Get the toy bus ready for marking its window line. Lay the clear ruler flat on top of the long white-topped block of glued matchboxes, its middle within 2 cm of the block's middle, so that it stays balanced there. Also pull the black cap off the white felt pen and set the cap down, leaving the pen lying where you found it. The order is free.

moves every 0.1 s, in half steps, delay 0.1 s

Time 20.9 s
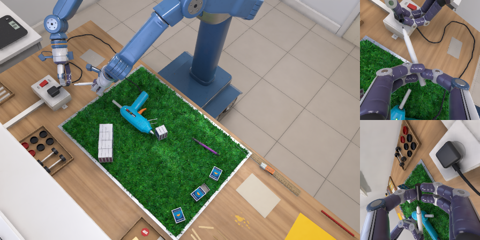C559 R411759435512569429490572569005t500486629i512508630m488509630e454671528 L443758439454584530524479595000t500509630i512500628m488490631e528666468

R552512564539488522500 L552506420487480499500
R562514568542484525500 L557510406486476498500
R562518568544484526500 L557510403484476496500t500492496i500503498m500514490
R561520570545484525500 L555512401484474496500t500491495i500504497m500515489
R560526568543486524500 L555512401483474498500t500490494i500505497m500516488
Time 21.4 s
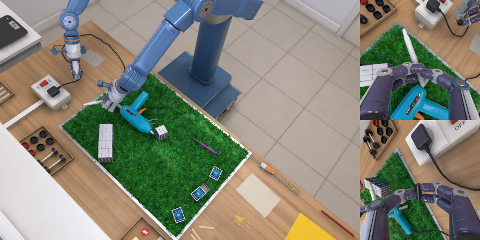C559 R422764451502590456470542586005t500486629i512508630m488509630e465658527 L455760418452587513507489599000t500509630i512500628m488490631e535663460

R552546564542486522500 L557512400483474498500
R543564556538486521500 L557510403483474498500t500489494m500517488
R532566545529490516500 L555510401481474497500
R521554530520492510500 L554512400481474497500
R512530516512496505500 L555516401483474498500
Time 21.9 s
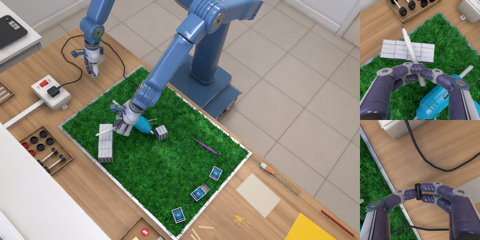C559 R432776466487598488455505589005t500486629i512508630m488509630e478657519 L468763391453588490485503599000t500509630i512501628m488490631e543665450

L555524404484474496500
L556536410484474496500
L552542420486476498500
L544542434487482499500
L535534456490488499500
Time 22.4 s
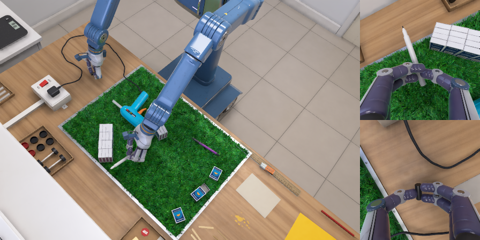C559 R433780468484598492454499589005t500486629i512508630m488509630e479660517 L481771365460586470464515592000t500509630i512501628m488490631e549676441

L523520481494492497500
Lt500491495i500504497m500516488
R504498504 Lt500493497i500502498m500514490
hold
Rt500507497
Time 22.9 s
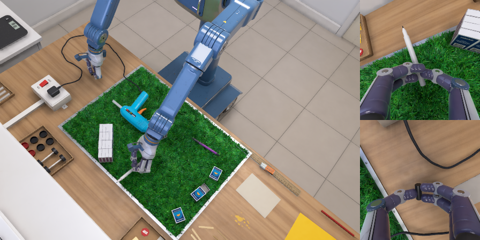C559 R433780468485599492454500589005t500486629i512508630m488509630e479660517 L485776358463585464458520589000t500509630i512501628m488490631e549682439

L507500510500500500500
R507498501 L507500510
hold
hold
hold
R506510503 L509516511
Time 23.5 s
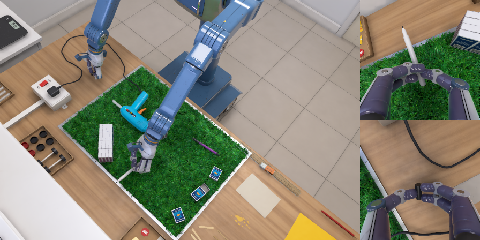C559 R433781468485599493454500589005t500487629i512508630m488509630e479660517 L485776358463585463458520589000t500509630i512501628m488490631e549682439

R506524503 L509528511
R504528501 L509534511
R503524500 L509528511
R504518501 L509524514
R504512504 L509516514
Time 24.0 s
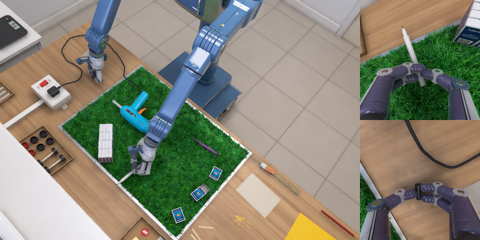C559 R433787468485599493454499589005t500487629i512508630m488509630e477664515 L485783358463585463458520589000t500509630i512501628m488490631e548687438

R504506504 L509510514
L510506512503502500500
hold
hold
Rt500505498i500495497m500495497 Lt500495498i500502499m500511493
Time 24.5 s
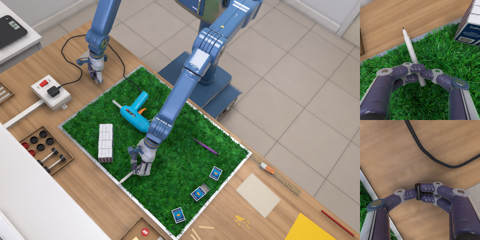C559 R433788468485599492454500589005t500487629i512509630m488509630e476665515 L485783358462585464459520589000t500509630i512501628m488490631e548688438

Rt500502499i500498499m500498499 L511506515t500498500i500501500m500504498
Rt500499500i500501500m500501500 Lt500501500i500499500m500499500
Rt500497500i500503500m500503500 Lt500503500i500497500m500497500
Rt500495500i500505500m500505500 Lt500505500i500494500m500495500
Rt500489500i500512499m500512500 Lt500514499i500485501m500488499
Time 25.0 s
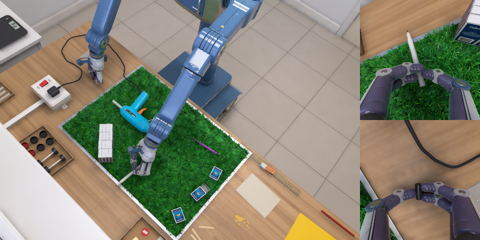C559 R433788469485599493454500589009t500484629i512511631m488511630e476665515 L485783358462585464459520589000t500511630i512499628m488489631e548688438

Rt500493500i500511500m500511500 Lt500511499i500485501m500485499
Rm500508500 Lt500507499i500486502m500490500
Rm500503500 Lm500499500
Li500495501m500503500
Lt500501501m500504500
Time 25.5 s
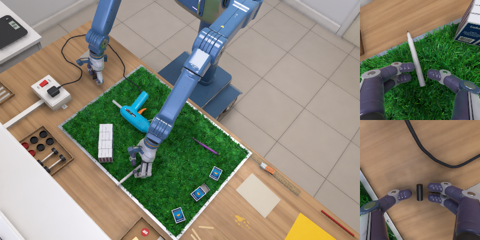C559 R433788469485599493454500589028t500476629i512522630m488522630e476665515 L485783358462585464459519589025t500522629i512482630m488477630e548688438

hold
Lt500500501
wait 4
L512508514t500499500
hold
hold
R504478501 L510478512t500512501i500489500m500490500
R504456501 L513448509t500514501
R503440506497500500500 L539424508500508497500t500511501i500491500
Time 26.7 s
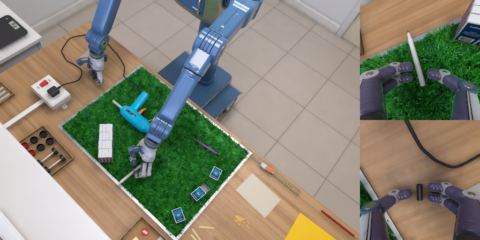C559 R433786468485599492454500589029t500476629i512522631m488522630e478662516 L485780357462585464459520589033t500526630i512476631m488476630e549684439

R499438513494498503500 L573428515502516491500t500503500
R492442523490498505500 L597440516504522487500
R487446532485498505500 L610450514505526486500t500498499
R483450536482498505500 L615458511504530484500
R482452538480498506500 L617466512504530484500
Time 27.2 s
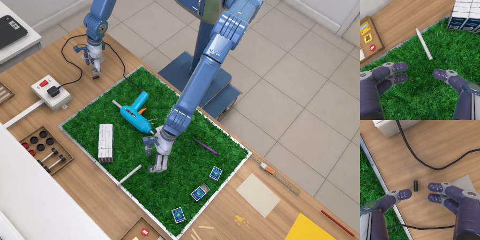C559 R431772472482597485453504588029t500476629i512522631m488522630e479652522 L502765360463588471474521594045t500532630i512470631m488470630e562667437

R482454540482498508500 L619476512504528484500
R485456540482498508500 L625484512505528483500
R486456539482498508500 L627492513505530483500
R486458539482496508500 L629496513503530481500
R489464536483496506500 L622498515503528481500
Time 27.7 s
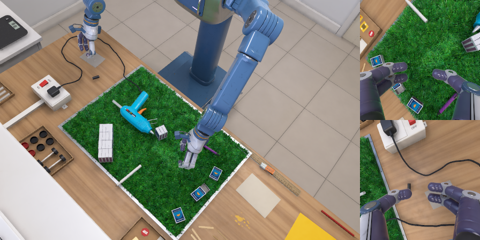C559 R424761482476592469451516586029t500476629i512522631m488522630e474640537 L531760363468593483503519598045t500531630i512470631m488470630e587660435

R490472532485498505500 L620498515505528483500
R497486521490500505500 L621498516505528483500
R506500511 L624500516503528481500
L628504514505528480500
L629510516506530481500
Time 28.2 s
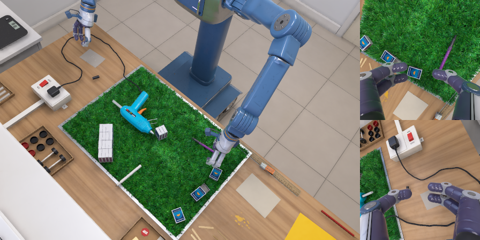C559 R420753488473588460449523583029t500476629i512522631m488522630e467635552 L559761366477597493531515594045t500531630i512470631m488470630e610662435

L625518520506528481500
L624526522505528483500
L621534522505528483500
L618538522505526483500
L603532521504522484500
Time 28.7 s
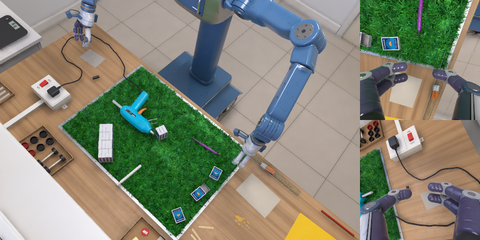C559 R420753488473588460449522583029t500476629i512522631m488522630e467635552 L588767369488599501556506583045t500531630i512470631m488470630e629673438

L582522521502518489500
L552508518502510491500
L529498516
L515492514500500497500
hold
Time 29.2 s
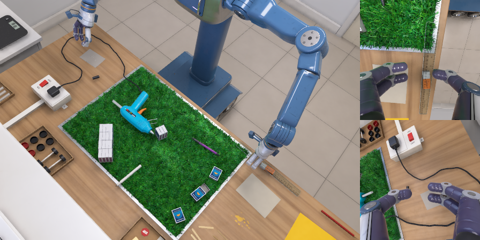C559 R420753488473588460449522583029t500476629i512522631m488522630e467635552 L604774370497600504567499574045t500531630i512470631m488470630e635680439

hold
hold
hold
hold
L509490517
hold
